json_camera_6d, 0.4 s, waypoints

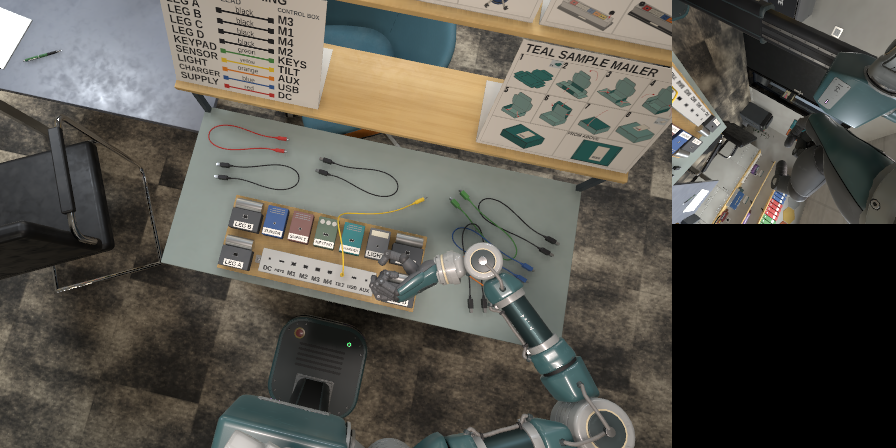R 79 92 897, -83 -39 40, -43 90 -1, 12, tips 17 28 106, 17 66 108, 6 43 74, -10 40 66, -21 39 59. Base. Camera 2155, -1 -16 -99
{"arm": {"position": [0.079, 0.092, 0.897], "rotation": [0.359, 0.176, 0.917, -0.427, 0.904, -0.006], "gripper": 0.012, "thumb": [0.017, 0.028, 0.106], "index": [0.017, 0.066, 0.108], "middle": [0.006, 0.043, 0.074], "ring": [-0.010, 0.040, 0.066], "little": [-0.021, 0.039, 0.059]}, "base": [0.000, 0.000, 0.000]}

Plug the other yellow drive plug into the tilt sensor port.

{"arm": {"position": [0.147, 0.021, 0.857], "rotation": [0.315, 0.047, 0.948, -0.127, 0.992, -0.007], "gripper": 0.011, "thumb": [0.017, 0.028, 0.106], "index": [0.017, 0.067, 0.108], "middle": [0.006, 0.043, 0.073], "ring": [-0.010, 0.040, 0.065], "little": [-0.022, 0.039, 0.059]}, "base": [0.000, 0.000, 0.000]}
